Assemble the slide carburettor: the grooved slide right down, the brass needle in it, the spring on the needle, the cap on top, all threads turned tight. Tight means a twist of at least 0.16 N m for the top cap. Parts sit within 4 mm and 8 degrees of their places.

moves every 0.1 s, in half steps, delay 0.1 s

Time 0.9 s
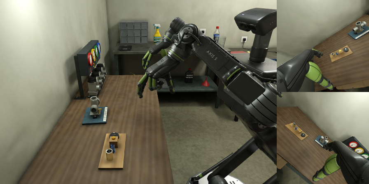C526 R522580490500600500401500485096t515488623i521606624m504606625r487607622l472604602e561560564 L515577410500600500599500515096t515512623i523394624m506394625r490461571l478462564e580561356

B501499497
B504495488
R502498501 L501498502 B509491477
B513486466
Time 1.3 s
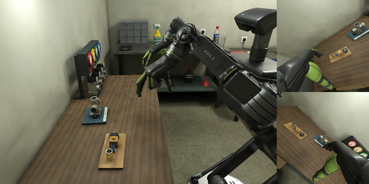C526 R522580493500600500401500487096t515488623i521606624m504606625r487607622l472604602e562559566 L513576413499600501599501512096t515512623i523394624m506394625r490460566l479461560e578561358

B516481455
B519477446
B522474438
B524472432
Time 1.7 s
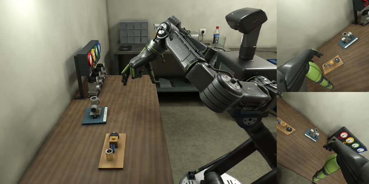C526 R518580518500600500400500502096t515488623i521606624m504606625r487607622l472604602e568560582 L498577440500600500600500498096t515512623i523394624m506394625r490460566l479461560e557561374

B525470428
B526469425
B526468424
B526468424
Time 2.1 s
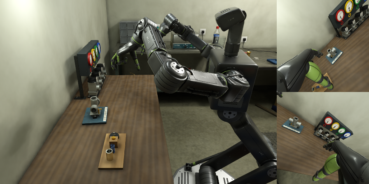C526 R521580555500600500403500524096t515488623i521606624m504606625r487607622l472604602e583559606 L483577484500600500597500475096t515512623i523394624m506394625r490460566l479461560e526561405

B526469427
B524471431
B522474437
B519477445
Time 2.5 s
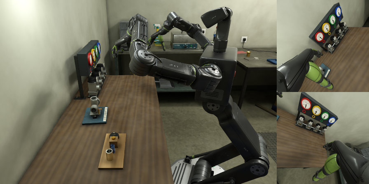C526 R533580595500600499412500547096t515488623i521606624m504606625r487607622l472604602e609559631 L480577535500600500588500452096t515512623i523394624m506394625r490460566l479461560e500561453

B517481453
B513485463
B510490474
B506494485
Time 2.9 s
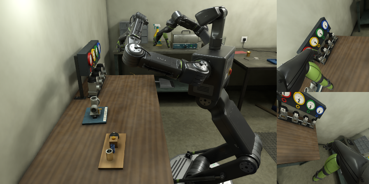C526 R542580611500600499417500556096t515488623i521606624m504606625r487607622l472604602e621559638 L482577558500600500582500443096t515512623i523394624m506394625r490460566l479461560e493560472

hold
hold
hold
hold
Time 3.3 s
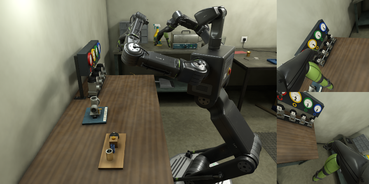C526 R543580612500600500418500558096t515488623i521606624m504606625r487607622l472604602e623559639 L483576560500600500581500442096t515512623i523394624m506394625r490460566l479461560e492561477

hold
L499510470500496500500t500497501i500504501m500504500
L496520432500494500500t500488501i500515501m500512500
R502496494 L492528403500492500500m500512500
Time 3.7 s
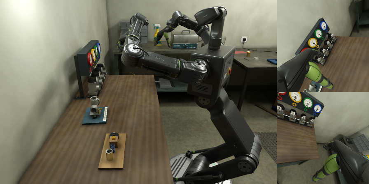C526 R543580613500600499418500558096t515488623i521606624m504606625r487607622l472604602e623559639 L482578556500600500582500443096t515511624i523398625m506396625r490460566l479461560e492561474

L490534388500490500500t500488500i501511500m500512500
L490538382501490498500t500489500i501511500m500512500
L491538380501490498500t500487500i500512500m500512500
L490538382498488499500t500492500i500505500e539536386
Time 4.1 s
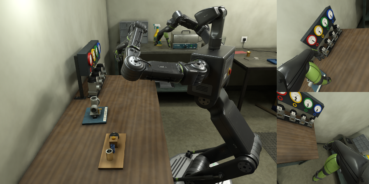C526 R543580612500600500418500558096t515488623i521606624m504606625r487607622l472604602e623559639 L480586532500600501586501449065t515494624i524416626m506413625r490460566l479461560e493569453

L490538382498488499500t500488499i499503499m500505499r500500499l500500499e552530391
L490540382498488499500t500497500i500502500m500504500r499500500l501500500
L491540380498488499500t500499500i500502500m500501500r499500500
L489538379500490500500t501485498i500510499m500509499r500500498l500500499
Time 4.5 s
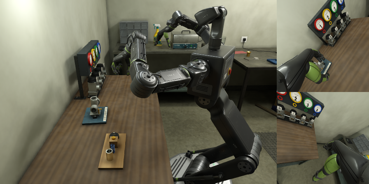C526 R543580613500600500418500558096t515488623i521606624m504606625r487607622l472604602e623559639 L477596505500600500591500458048t515484624i523421625m506421625r490460566l479461559e504577428

L491538380500490500500t500499500i500501500m501500500r501500500l500501500
L491538380498488499500t500503500m501500500l500500501
L490540382498488499500m500497501r500500501l500500501
L490540382500488500500e601526450
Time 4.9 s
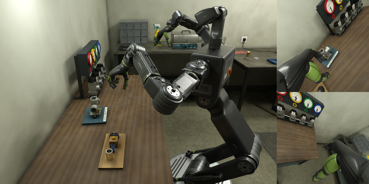C526 R543580612500600500418500558096t515488623i521606624m504606625r487607622l472604602e623559639 L474605479500600500594500465044t515482624i524423625m507423625r491460566l479461560e525584408

L491538380500488500500e595528462
L491538380500488500500
L490538382499488502500
L490540382498488499500
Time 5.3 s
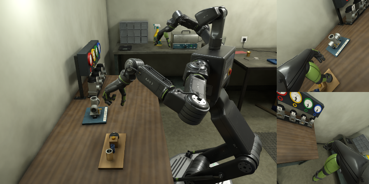C526 R543580612500600500418500558096t515488623i521606624m504606625r487607622l472604602e623559639 L471614452500600501597500474047t515484624i524423625m506422625r490460566l478461560e546589399

L490540382498488499500e557514492
L490540384498488499500e550518494
L491540386498490501500e536516499
L491540399499490502500
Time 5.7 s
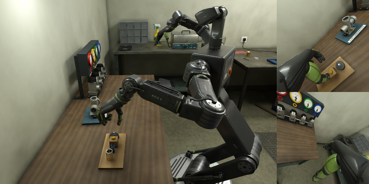C526 R543580612500600500418500558096t515488623i521606624m504606625r487607622l472604602e623559639 L468624426501600500598499483047t515484624i524422625m506422625r490460566l478461560e560592396

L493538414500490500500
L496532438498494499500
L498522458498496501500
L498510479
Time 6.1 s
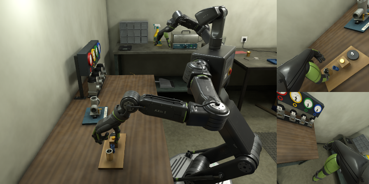C526 R543580612500600500418500558096t515488623i521606624m504606625r487607622l472604602e623559639 L466632409500600500599500488047t515484624i524422625m506422625r490460566l478461560e564594396

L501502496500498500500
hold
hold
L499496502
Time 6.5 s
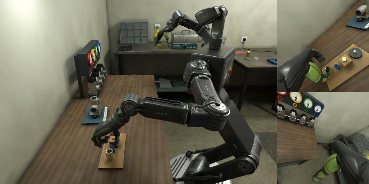C526 R543580612500600500418500558096t515488623i521606624m504606625r487607622l472604602e623559639 L466633407500600500599500489047t515484624i524422625m506422625r490460566l478461560e564594396

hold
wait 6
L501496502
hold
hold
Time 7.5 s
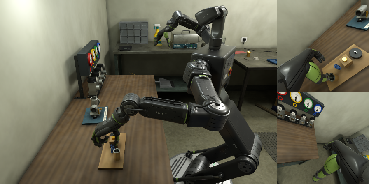C526 R543580612500600500418500558096t515488623i521606624m504606625r487607622l472604602e623559639 L466633407500600500599500489047t515484624i524422625m506422625r490460566l478461560e564594396

L523498501
L542498498
L544498499e539508502
L534498500e529512502
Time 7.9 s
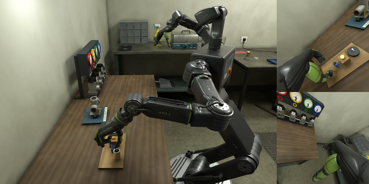C526 R543580612500600500418500558096t515488623i521606624m504606625r487607622l472604602e623559639 L471633407500600500599500489047t515484624i524422625m506422625r490460566l478461560e569594396

L519498500
hold
hold
hold
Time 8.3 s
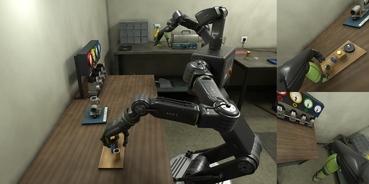C526 R543580612500600500418500558096t515488623i521606624m504606625r487607622l472604602e623560639 L475633406500600500599500489047t515484624i524422625m506422625r490460566l478461560e573596397

hold
hold
hold
L499512502t500495500i500505500m500505500
L499528502
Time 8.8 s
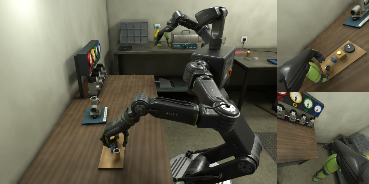C526 R543580612500600500418500558096t515488623i521606624m504606625r487607622l472604602e623560639 L475633406500600500599500489047t515484624i524423625m506422626r490460566l478461560e573596397

L499530502t500495500i500505500m500505500
L501524502t500496500i500505500m500505500
L502518501i500505500m500505500
L502512501t500497500i500505500m500505500
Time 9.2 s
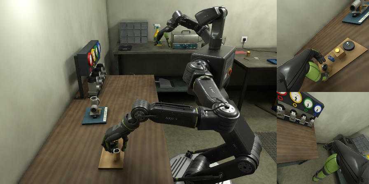C526 R543580612500600500418500558096t515488623i521606624m504606625r487607622l472604602e623560639 L475640406500600500599500489034t515478624i524430625m506429626r490460566l478461560e573597397

L501506502t500497500i500505500m500505500
Lt500497500i500505500m500505500
Lt499496500i500505500m500506500
Li500505500m500506500
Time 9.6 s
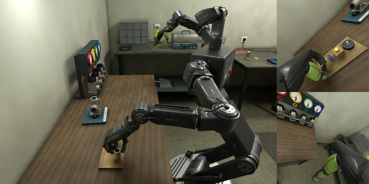C526 R543580612500600500418500558096t515488623i521606624m504606625r487607622l472604602e623560639 L475641406500600500599500489024t516475624i524436625m506435626r490460566l478461560e574597397

Lt500501500i500505500m500500499
Lt500497500i500501500m500502499
Lt501492498i500501499m500504498r500500499l501500498
Lt501489498i499502499m500505499r500500497
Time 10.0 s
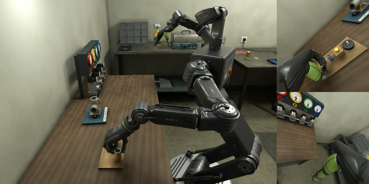C526 R543580612500600500418500558096t515488623i521606624m504606625r487607622l472604602e623560639 L475641406500600500599500489023t515476625i524439626m506437626r490460566l478461560e574597397

Lt501492498l501500497
Lt500492499i499504499r500500497
L499494502m500506498r500500497l501500497
L499480502t500492498r500500497
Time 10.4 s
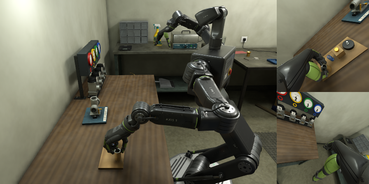C526 R543580612500600500418500558096t515488623i521606624m504606625r487607622l472604602e623560639 L475641406500600500599500489021t515474624i523439626m506437626r490460562l479461557e574597397

L499460504t500491498r500500497l500500498
L496440513500496500500r500500497l500500498e486488498
L489428530500490500500t500490498l500499498e476482497
L474436557498478499500t500489498i500504499r500499498l500499498e459478496
